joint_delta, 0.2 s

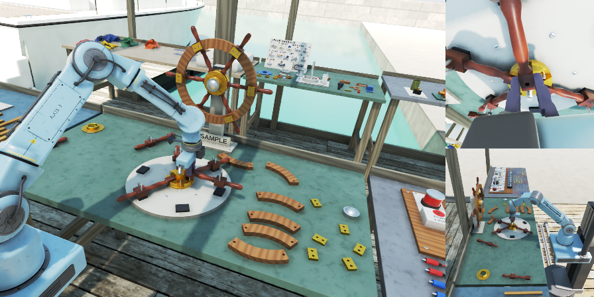R joints 2 46 -38 95 25 56 18, 569 -243 77, 9 0 -100, -100 0 -9, 21. Torso joints 525. Base. Camera -250 -608 651, 84 26 -48, 34 -94 8

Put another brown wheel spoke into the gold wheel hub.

R499501500499500500501479 B500500500
